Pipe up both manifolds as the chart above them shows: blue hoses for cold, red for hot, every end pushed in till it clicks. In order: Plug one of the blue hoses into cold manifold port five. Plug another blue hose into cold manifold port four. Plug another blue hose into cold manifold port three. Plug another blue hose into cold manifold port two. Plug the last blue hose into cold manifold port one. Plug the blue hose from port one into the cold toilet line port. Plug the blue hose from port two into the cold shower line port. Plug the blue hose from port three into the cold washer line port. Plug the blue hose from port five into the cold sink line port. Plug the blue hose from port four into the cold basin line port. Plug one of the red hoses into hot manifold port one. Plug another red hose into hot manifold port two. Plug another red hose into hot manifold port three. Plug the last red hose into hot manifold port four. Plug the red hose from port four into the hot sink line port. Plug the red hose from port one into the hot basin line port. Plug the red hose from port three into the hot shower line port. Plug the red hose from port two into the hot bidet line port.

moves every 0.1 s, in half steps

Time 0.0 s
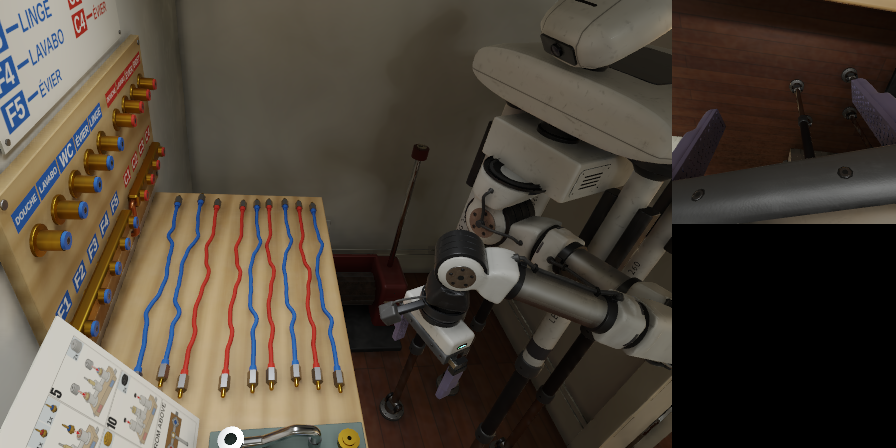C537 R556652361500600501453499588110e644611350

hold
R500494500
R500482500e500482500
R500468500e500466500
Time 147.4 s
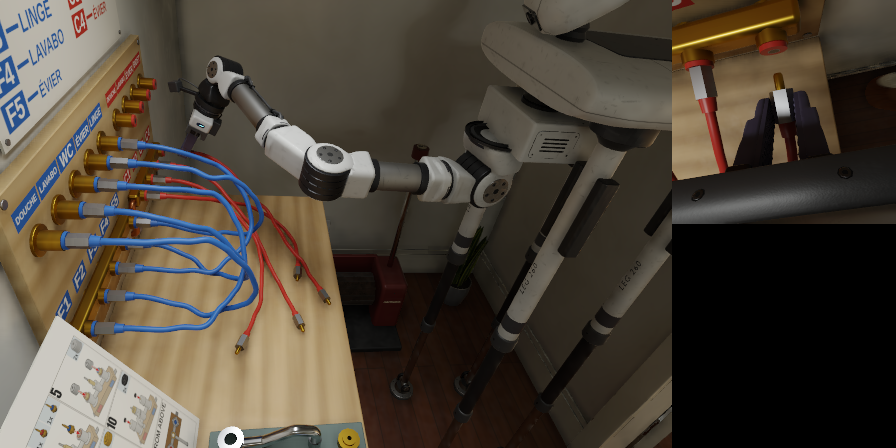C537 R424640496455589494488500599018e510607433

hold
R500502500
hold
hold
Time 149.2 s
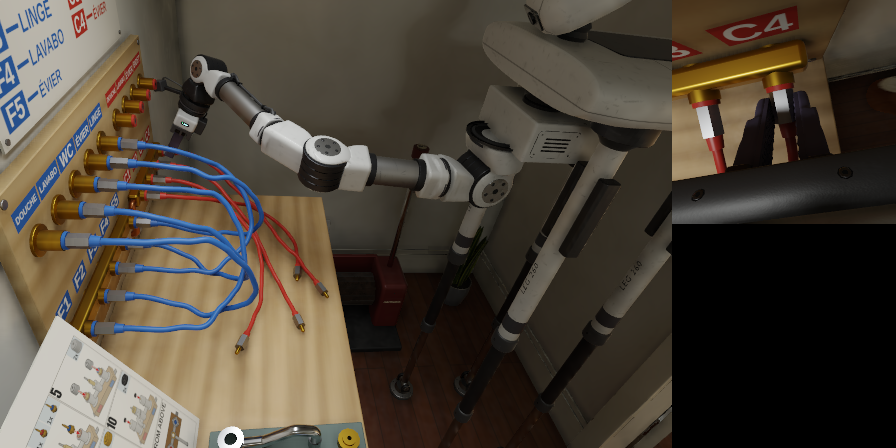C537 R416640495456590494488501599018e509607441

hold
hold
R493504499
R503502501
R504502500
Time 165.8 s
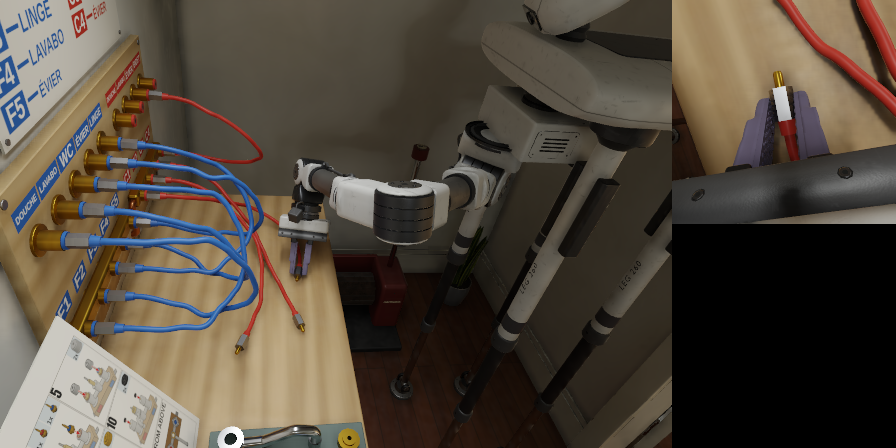C537 R503678436498587450400500504018e541595389

R495456522500506500500
R486428540502518499500
R473408553502532499500e492454524
R455398562502548499500e492446529
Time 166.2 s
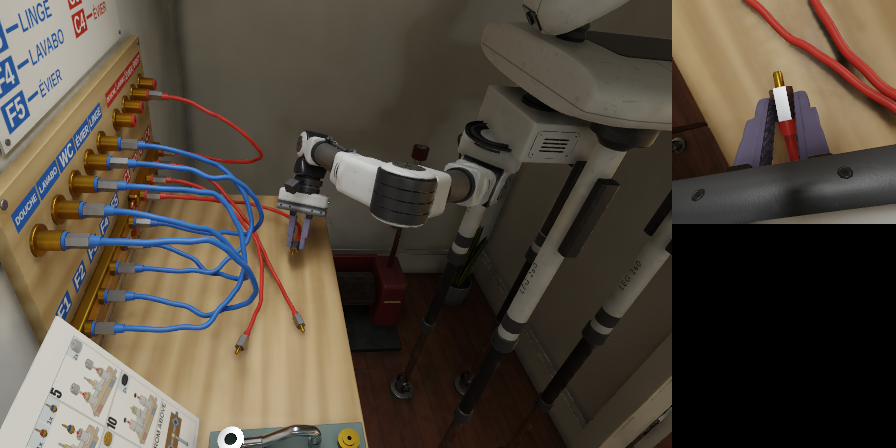C537 R499662445490587452402500521018e539589392

R445396565502558499500e495448527
R443390561502560499500e502452523
R445382556498558501500e507454519
R450376549497556504500e512454516
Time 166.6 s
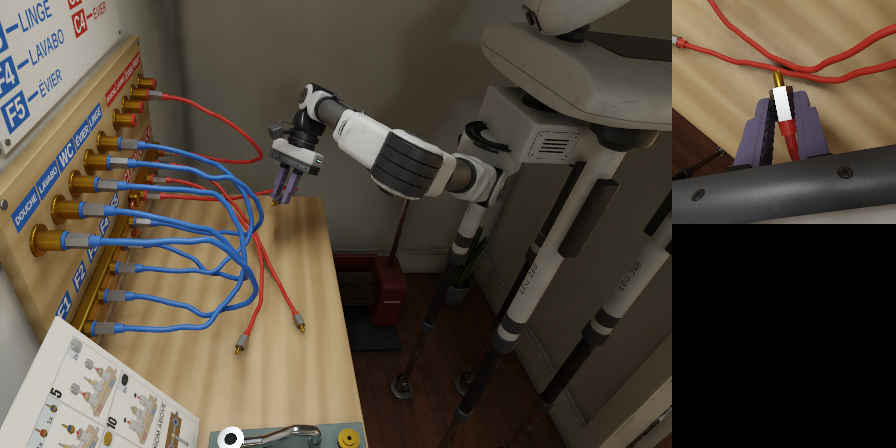C537 R488642456473587460417500555018e539579397

R451372541497552504500e513458514
R448374534497550504500e506478508
R439378530497548504500e488506508
R422388522497548504500
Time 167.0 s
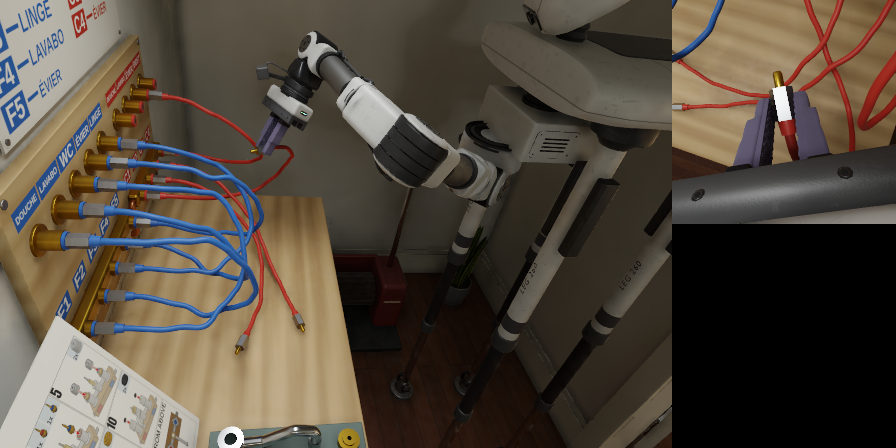C537 R475613464457586473446500584018e540574399

R407398514498548501500
R392410506498546501500
R383424497500542500500e475500530
R381450493500534500500e470504535
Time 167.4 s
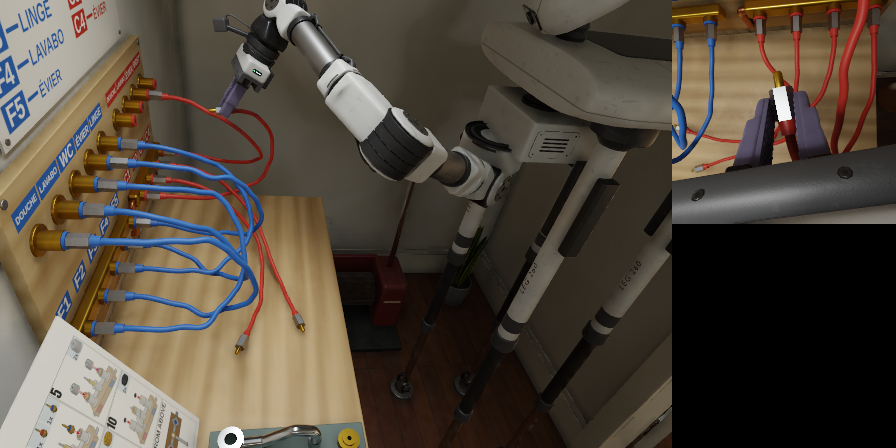C537 R453595465451586487475500597018e535574404

R385474491499528503500e465512537
R396502492499520503500e462522536
R407522492501512502500e466524534
R430530494
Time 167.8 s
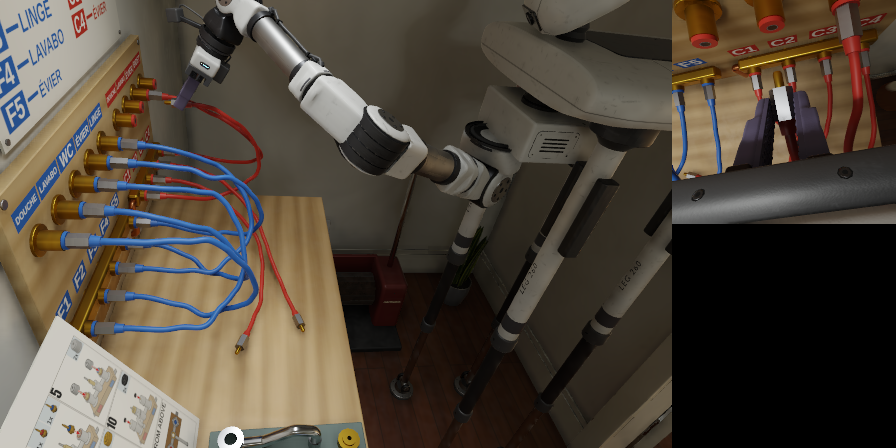C537 R433595464449586494487500599018e528578412

R453526494498502501500
R477516498
hold
hold
hold
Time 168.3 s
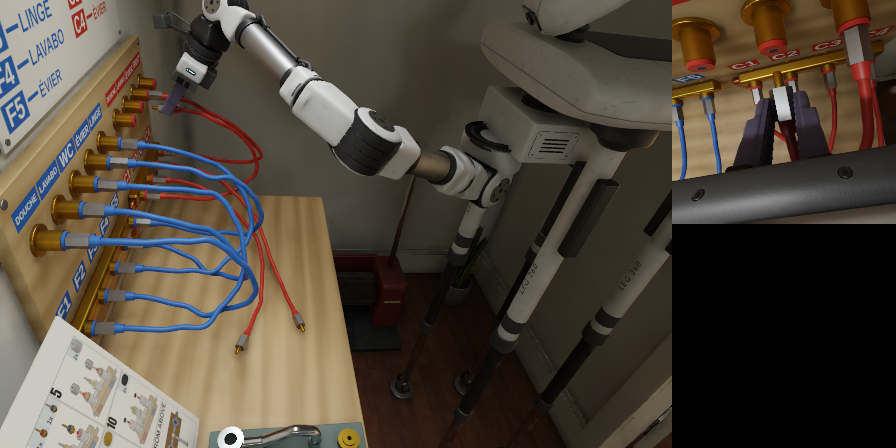C537 R428598463449586493488500599018e525580415

hold
R484502499
R472502498
R470504499
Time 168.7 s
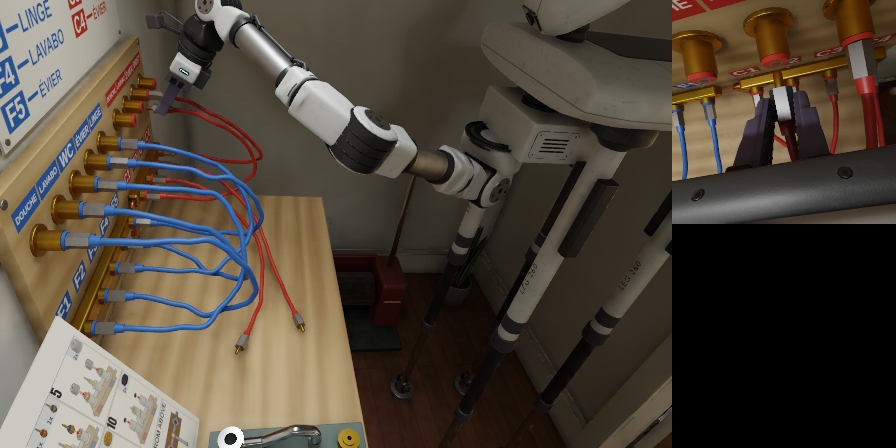C537 R425598463449586493488500599018e524580417

R477502498
R480500496
R479502497
R476504496
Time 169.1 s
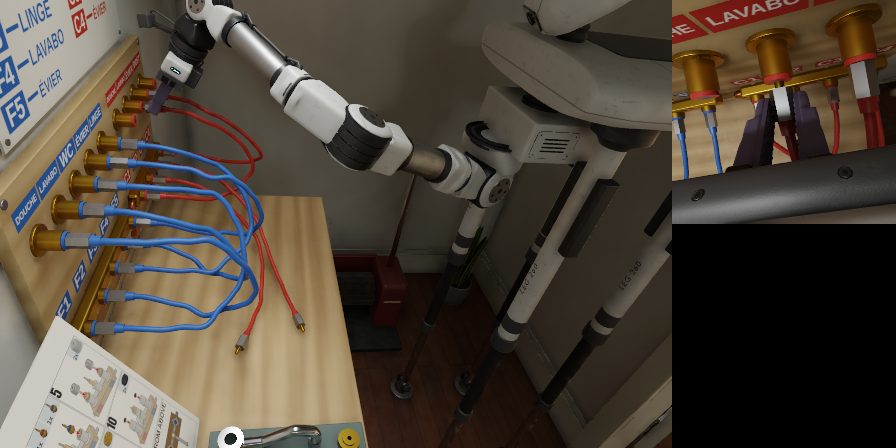C537 R422598463450586494488500599018e522581420

R478504495
R476506496
R473506495
hold
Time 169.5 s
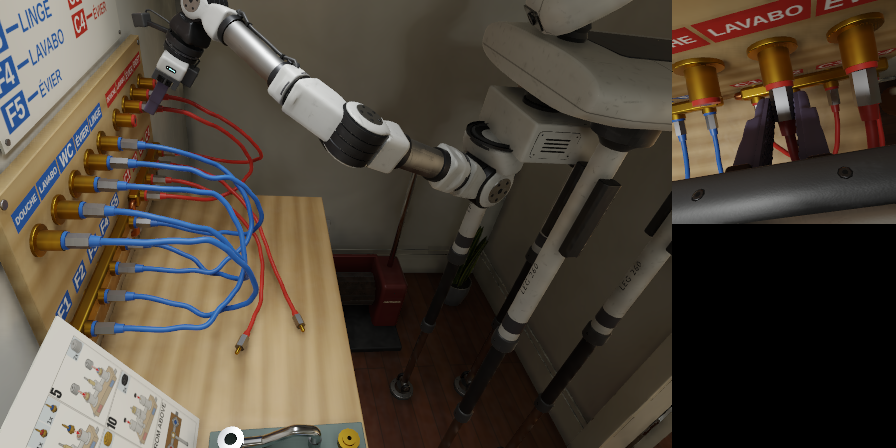C537 R420598463451587494488501599018e520581423

hold
R490504498
R502502499
Re509496482
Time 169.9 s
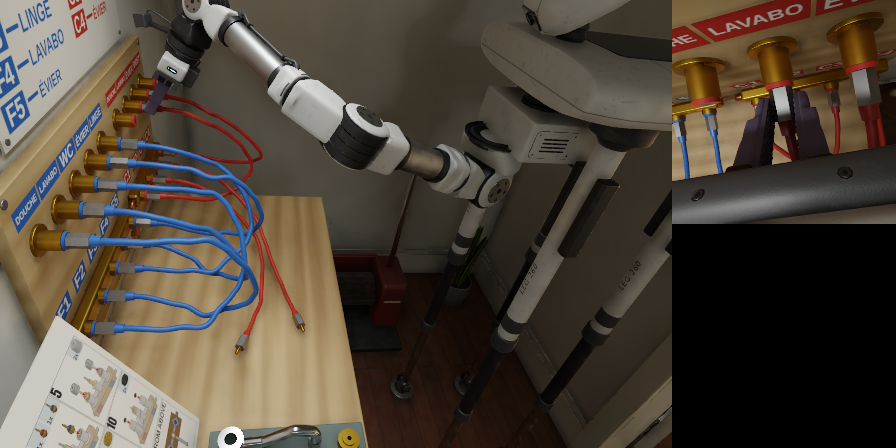C537 R420598463450586493488501599018e521581421

R502502499
hold
hold
R502502499500500500511
hold
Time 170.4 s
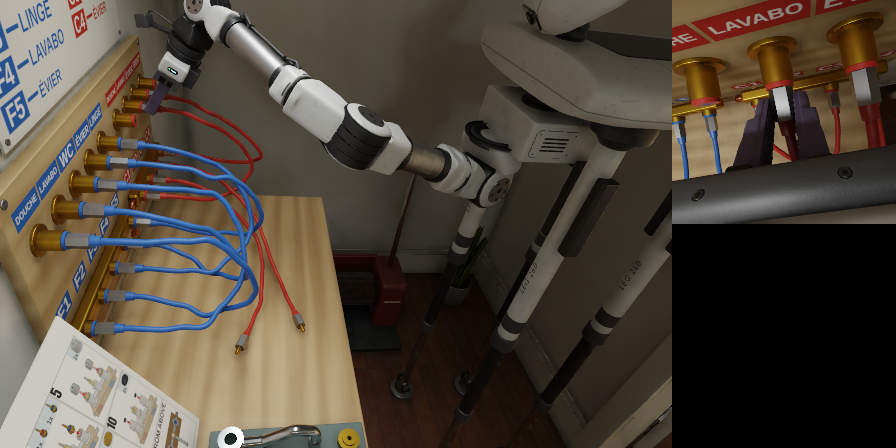C537 R420598463448585494488500599018e521581420

hold
hold
R502496499
R513480500
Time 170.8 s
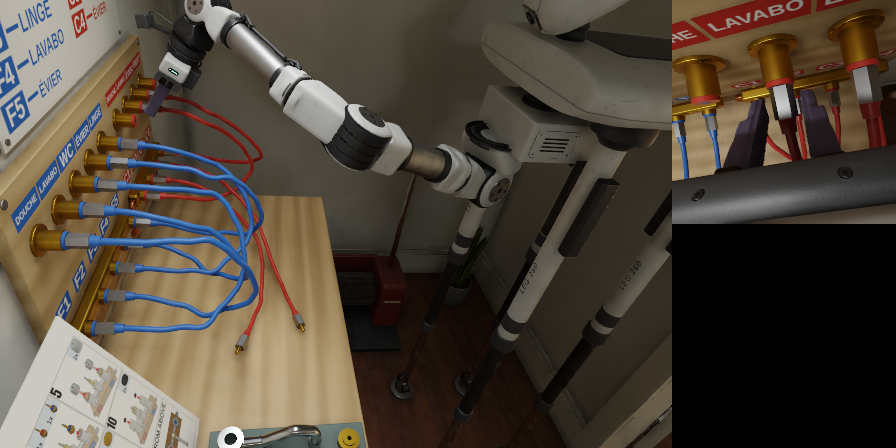C537 R421598462449586494488500599029e522581420

R530464499
R561466484500496500500
R587480464501492502500e538508426
R607502446501488502500e553520403
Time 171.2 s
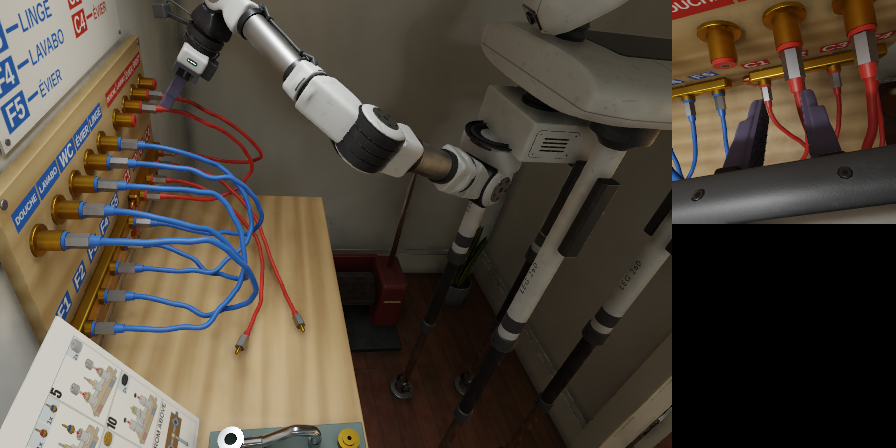C537 R432592459448585492485500599029e527579412

R617526439502482499500e565520400
R614556442502472495500e565518413
R606580449501460493500e561510433
R594600456503452492500e548516448
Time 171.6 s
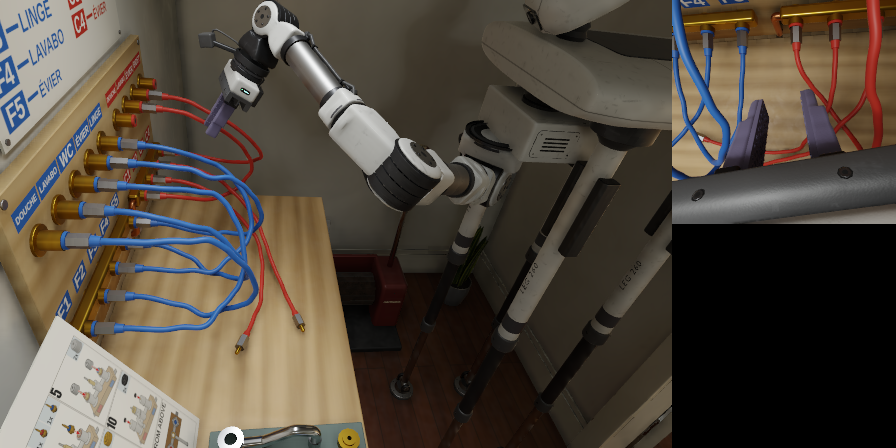C537 R455602448451586483467500594029e540583394

R587610460505448491500e535524458
R584614462506446490500e527532465
R585616463506444490500e529522468
R585614463508444489500e532520469
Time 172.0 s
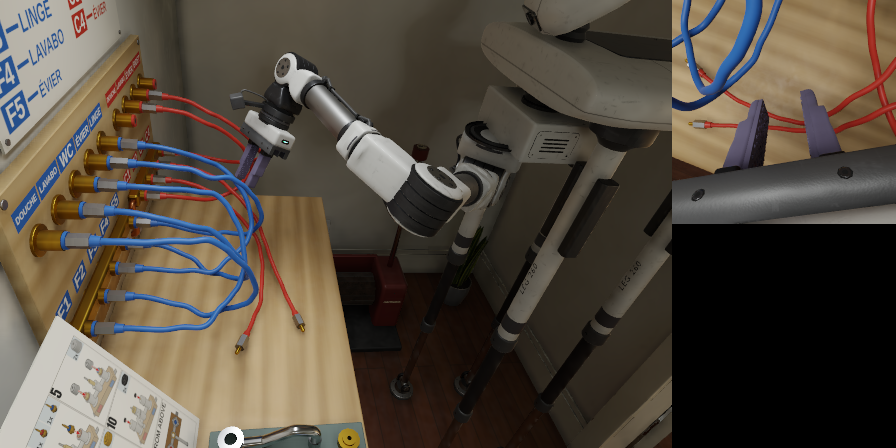C537 R473625440465589470434499575029e547588386

R585612463507446492500e541498471
R585612459508444494500e541502474
R582606454506442495500e539518470
R574590446503438496500e530530474
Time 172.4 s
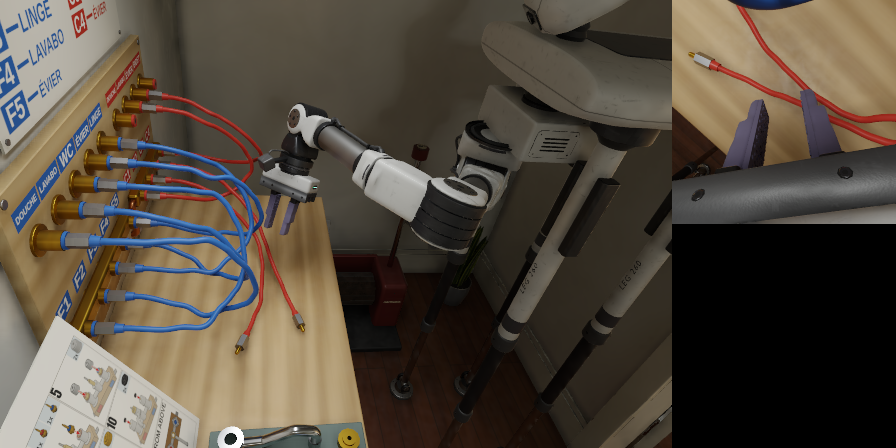C537 R491648432482592465410499543029e556590380

R561568437497436499500e529524477
R545542427492436502500e528490489
R533524422485436501500e519460502
R525520423482440500500e507470505
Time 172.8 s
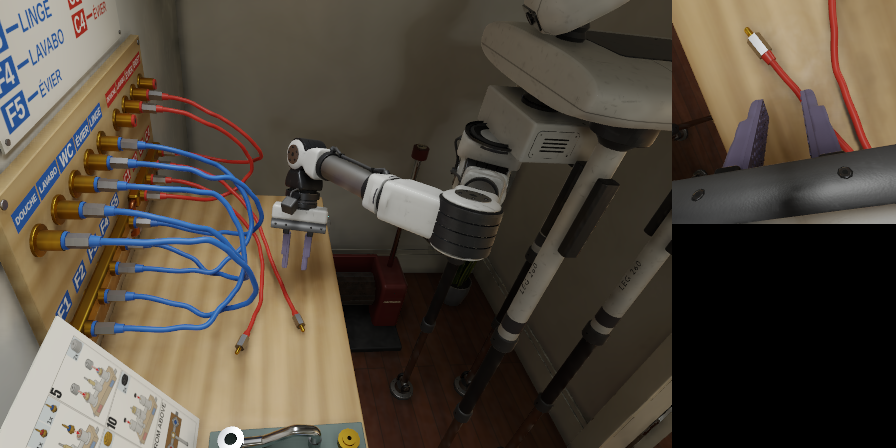C537 R501658417501590456400500499029e561589378

R520526432484448499500e500498500
R515534453490466498500e498514496
R509536473493482499500
R505524491
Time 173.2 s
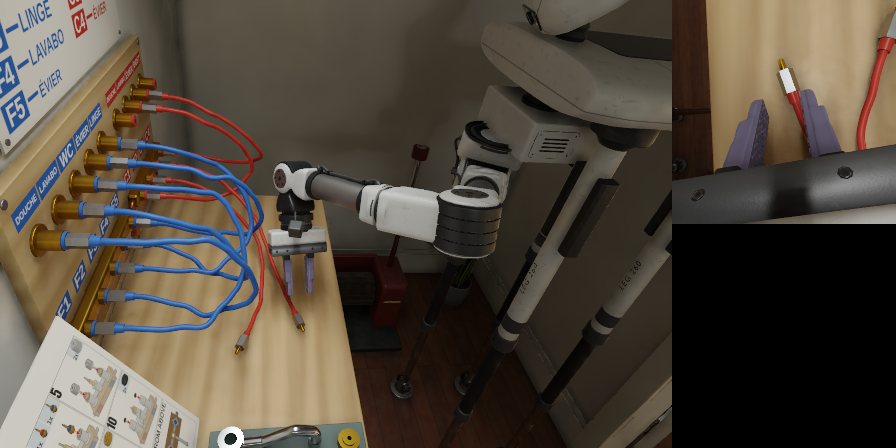C537 R504665407515585450404500472029e561590377

hold
hold
hold
R500516491499496503500
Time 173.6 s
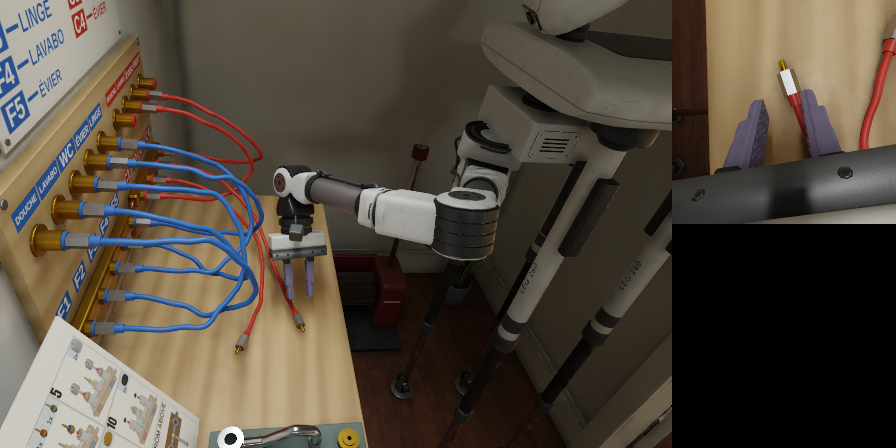C537 R505666407515585450404500471029e560590377

R500532482498494505500
R501544475496494506500
R501546475498496505500
R504540480499498503500e503516496
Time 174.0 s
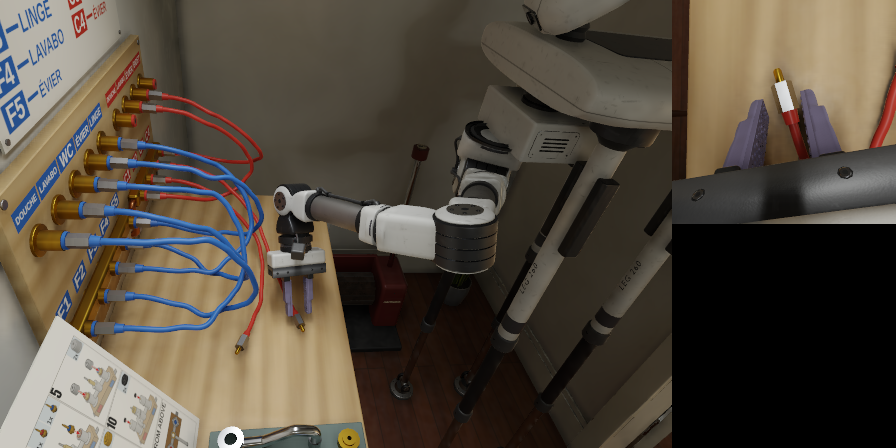C537 R505675402514585449406496467029e562595376

R504530485498498501471
R501516493
hold
hold
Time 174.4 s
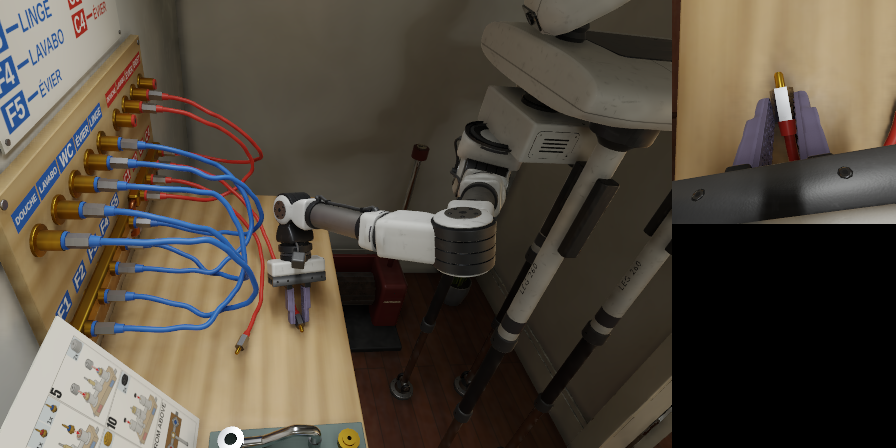C537 R505678400514584448406495467018e562596375

hold
hold
hold
R498482510503502501500
R492460524503506501500
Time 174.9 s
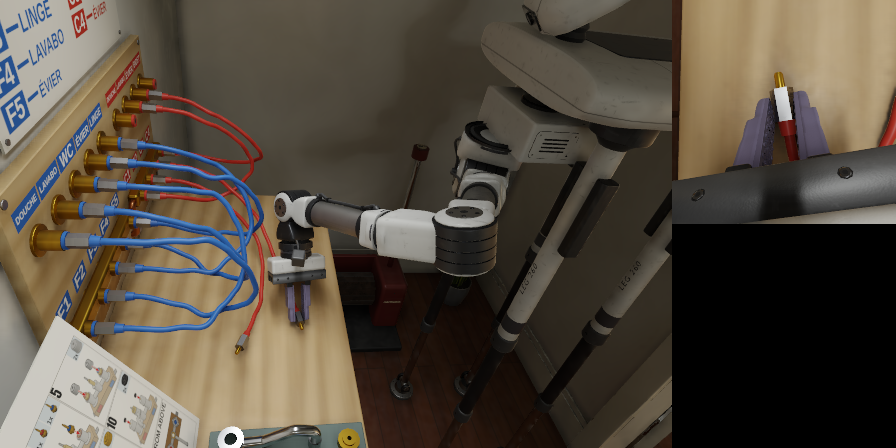C537 R505675402513585449405495468018e562596375

R483436548503520501500
R473424573502534499500e476456523
R466424590504548498500e469454528
R459426598504558498500e467460529
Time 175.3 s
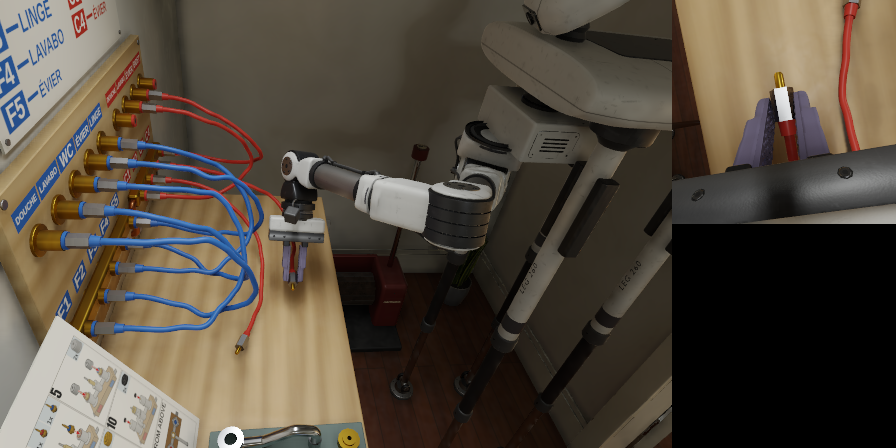C537 R499661417499586449400496494018e558588380

R457422599504564498500e470464530
R455414595502564499500e474460533
R458402587500562500500e481456534
R459394580497558499500e486456531
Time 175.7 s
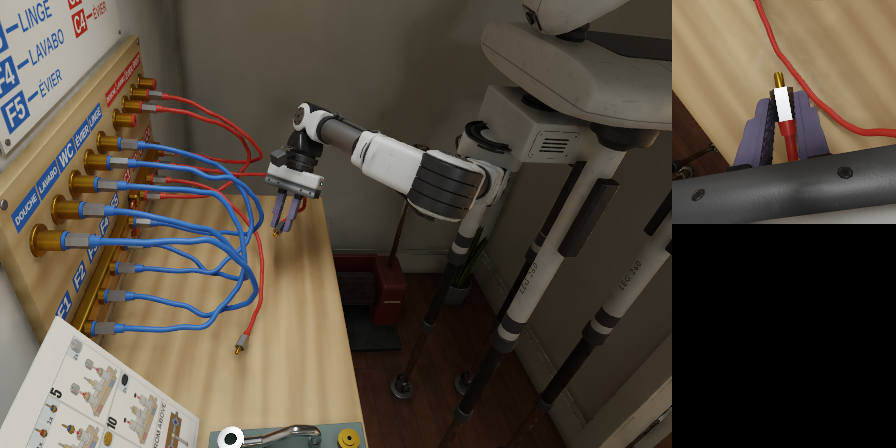C537 R490642436478586455408497539018e552580386

R462386572496554500500e492458529
R461380566495552503500e491466527
R454380556495552503500e481496516
R442384546496554502500
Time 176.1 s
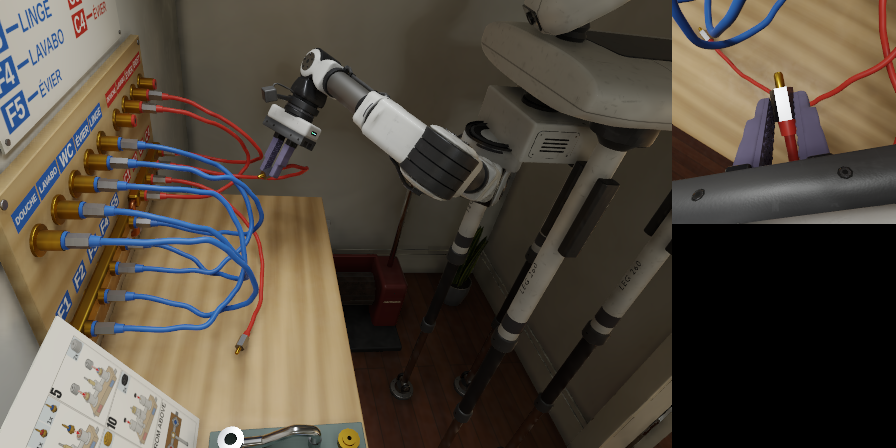C537 R481617449461585464429498571018e549574391

R424392530496556502500
R407400514496556502500
R393412499498556501500e480504514
R384428485500552500500e473508518
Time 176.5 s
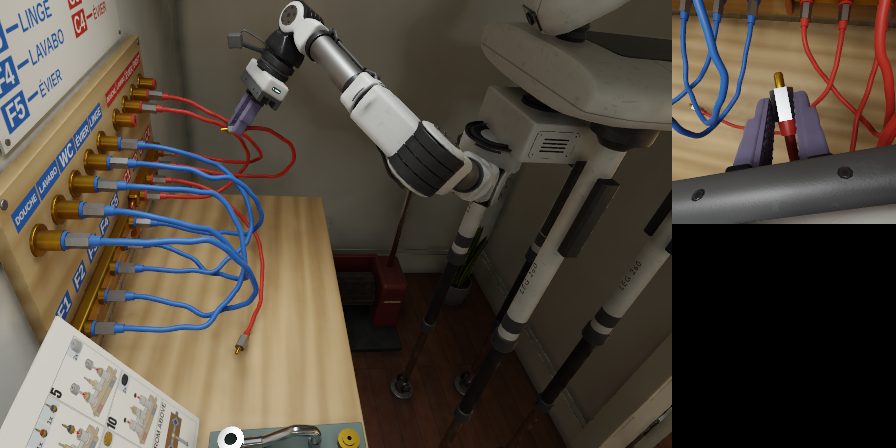C537 R461597451450584481463499593018e545574394

R382452482498544501500e466516521
R387478483498536501500e458520527
R397504485498526501500e459524529
R410522488498516501500e460524528
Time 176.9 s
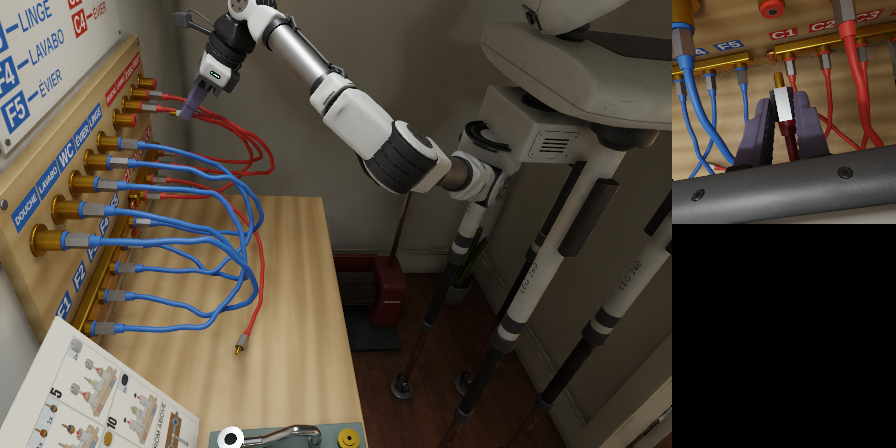C537 R439593448447585493486500599018e537578400

R431528491500508500500e469520524
R453524494500504500500e479514517
R476516496e490512507
hold
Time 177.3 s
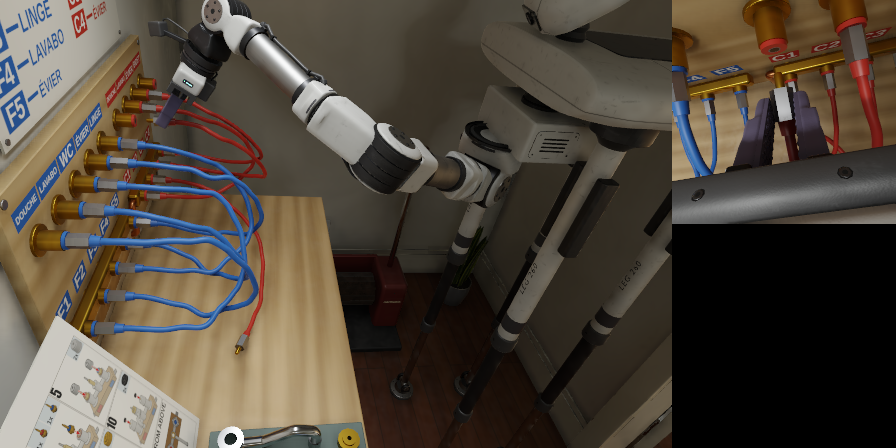C537 R431597447447585494489500599018e532581404

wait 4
R500502500
hold
hold
hold
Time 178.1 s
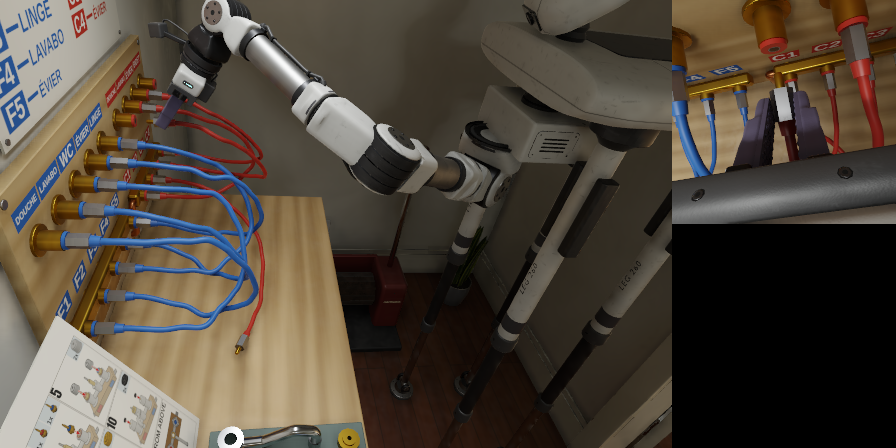C537 R431597447447585494488500599018e532581404

R484502499
R469502500
R466504499
R475502499
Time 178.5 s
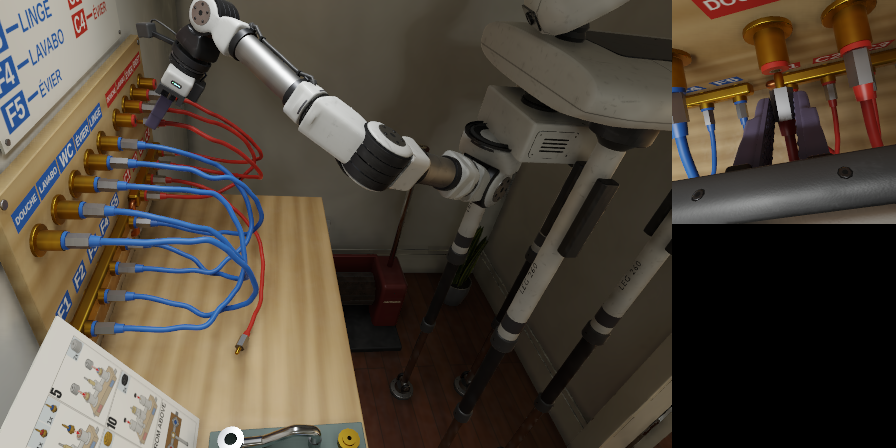C537 R426598447447585494488500599018e529582407

R480500496
R481500498
R477502498
R477504498
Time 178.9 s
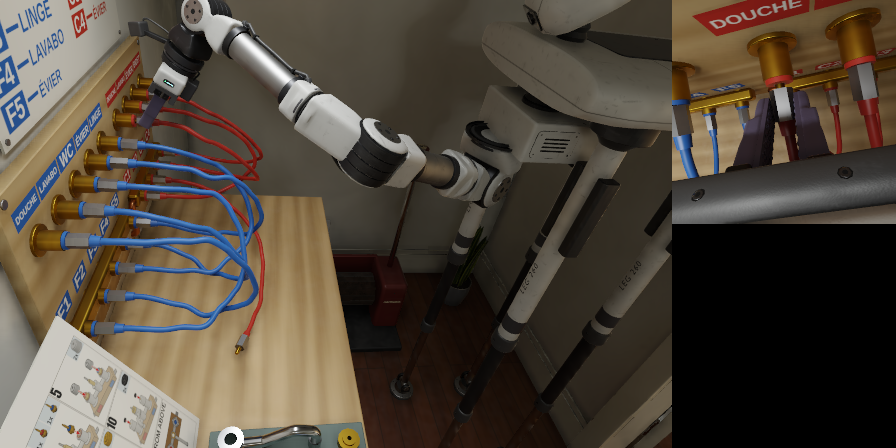C537 R423598447448585494488500599018e527582410

R477504498
R474504497
R481504498500500504500
hold
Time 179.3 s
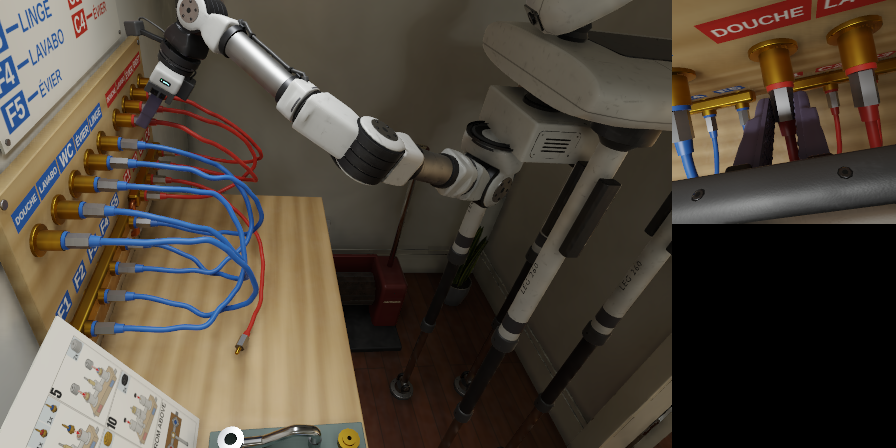C537 R422598446449586494488500599018e526582411

hold
R493502499
R503500501
R505500502
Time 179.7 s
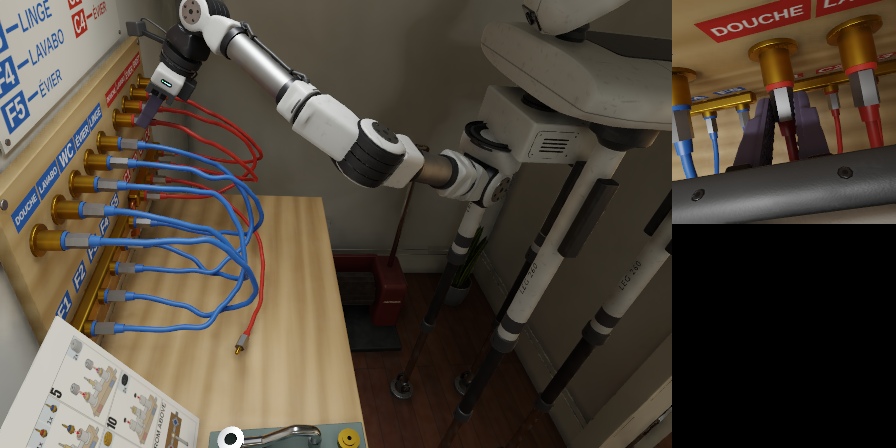C537 R422598446447585494488500599018e527582410

hold
hold
R500498500500500500500
hold
hold
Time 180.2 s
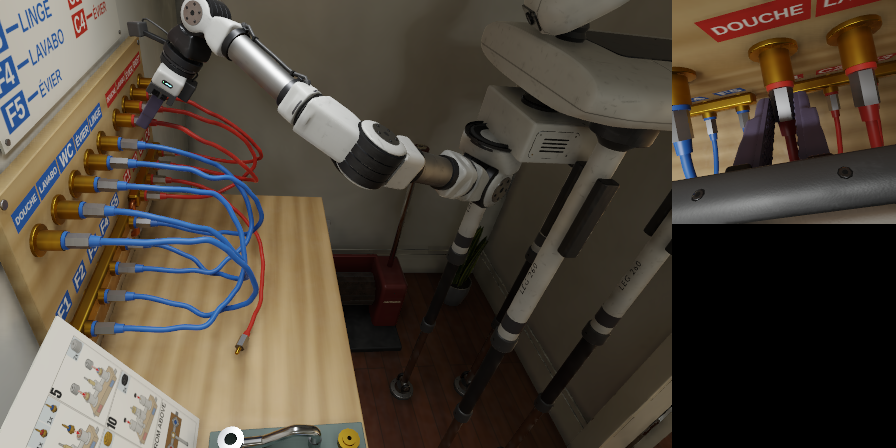C537 R422598446446584494488500599018e527583409

hold
R503500501500500500511
hold
hold
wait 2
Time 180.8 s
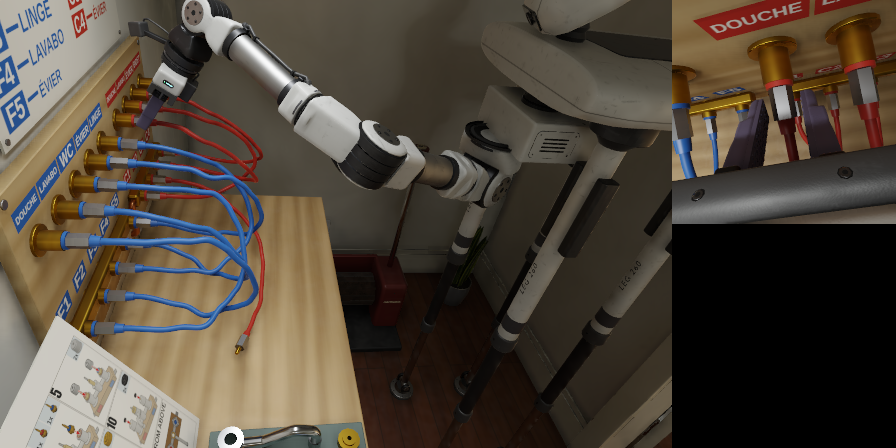C537 R422598447446584494488500599029e527583409

hold
R500498500
R510484502
R525468501
R555466494500494500500
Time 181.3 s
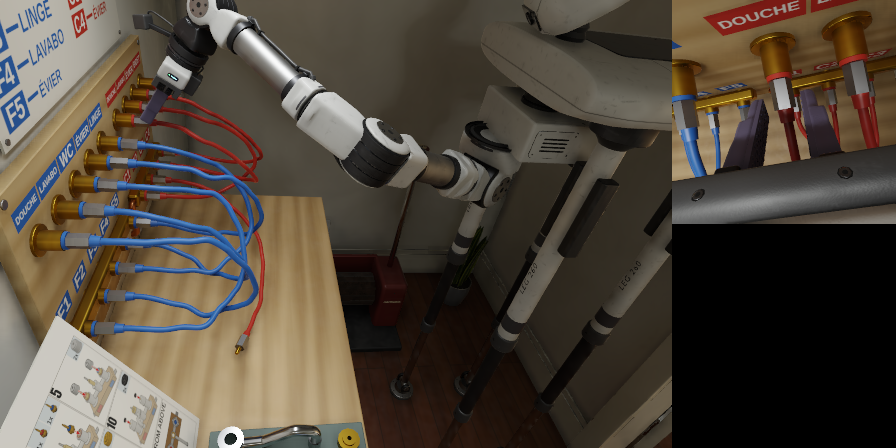C537 R426594447446584494488500599029e528581409

R584476481501488502500e551482444
R610490471501482502500e571484426
R627504463501478502500e581490420
R632512460499474503500e586494425
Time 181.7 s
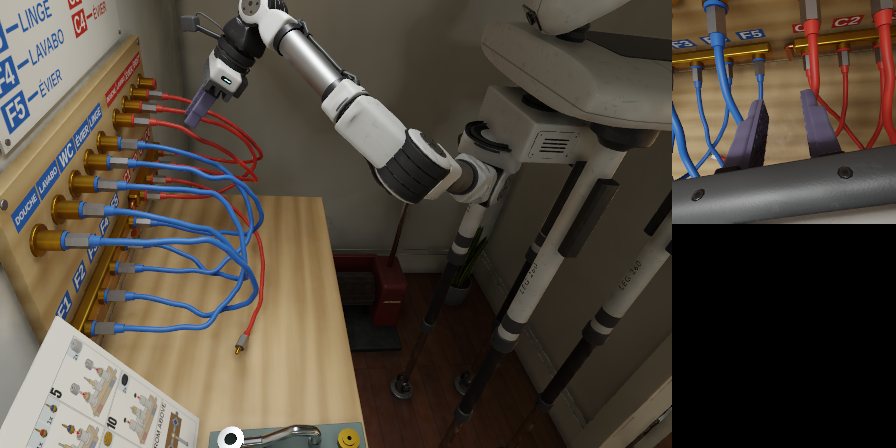C537 R449592441446583487475499597029e541578395

R633516458499474503500e587500431
R630526457501472502500e588504438
R627540454502472504500e589512441
R616558450500470504500e586520447
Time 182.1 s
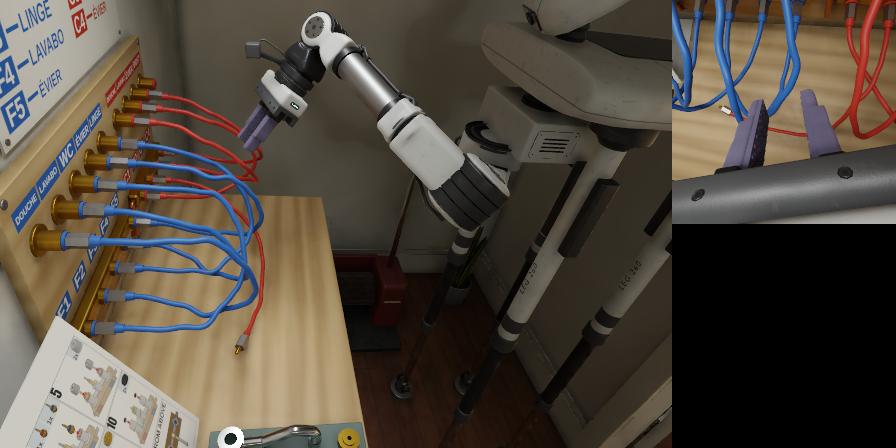C537 R476598432446581476456498590029e560579382

R603578446500468504500e581530452
R585596446500468504500e571540459
R570610446498468505500e561542466
R556618446497468504500e549546472
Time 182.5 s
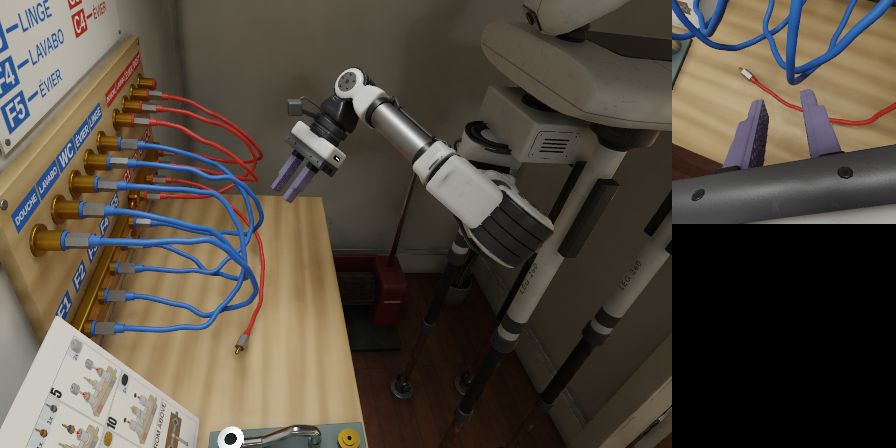C537 R492618421450578463437496578029e575587373

R544620445497468504500e540546476
R524622439499466503500e522544485
R502620435501462502500e500544491
R478616431503460501500e481550494
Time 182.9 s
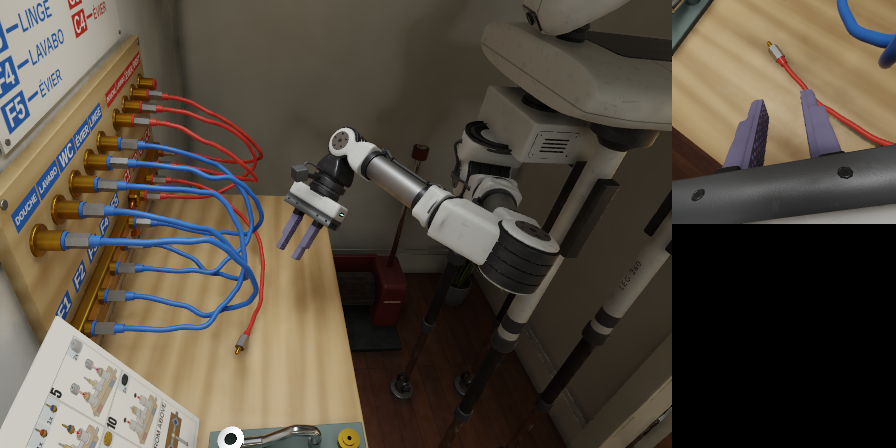C537 R496643408459577451420495559029e581596369

R460610431503462501500e466554499
R448596434502468499500e462550500
R445582438504476498500e463542507
R454560451502484499500
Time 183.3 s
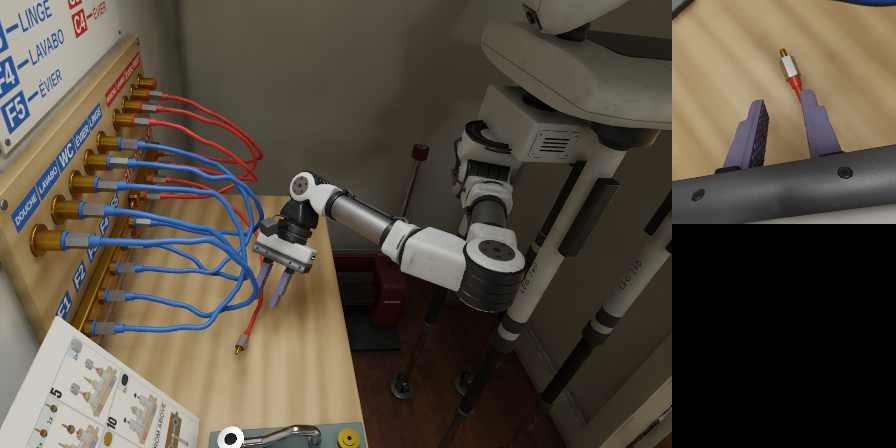C537 R486663395471578445409495541029e574606370

R468540467
R481516485501498502500
hold
R498500501
hold
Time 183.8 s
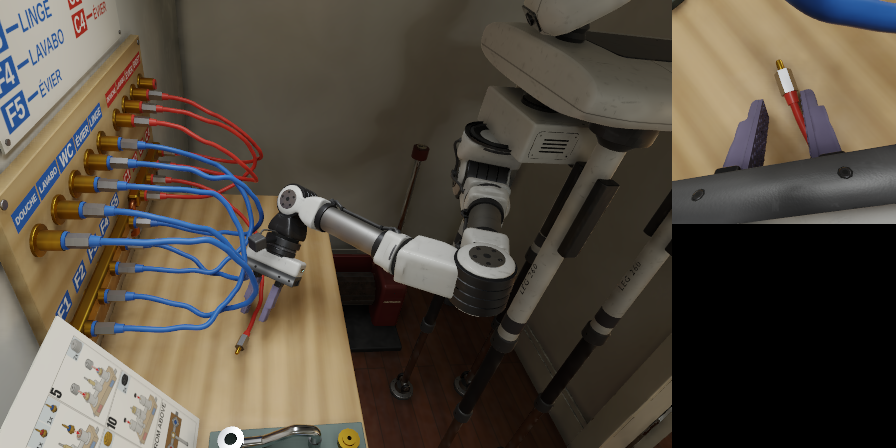C537 R483666392472578445408494539029e572610370

hold
R494512492499502498500
R488526484499504498500
R484540477
